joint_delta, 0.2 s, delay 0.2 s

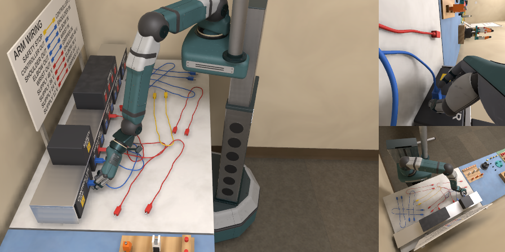R joints -66 77 85 -40 -55, 343 599 838, 64 25 -72, -29 95 7, 19, tips 15 24 124, 15 70 126, 7 44 70. Torso joints 797. Base. Camera -164 1292 1814, 18 -73 -66, -97 -25 1

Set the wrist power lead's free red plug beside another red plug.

R470436586470610499t500500500i500499500m500500502 B500500500
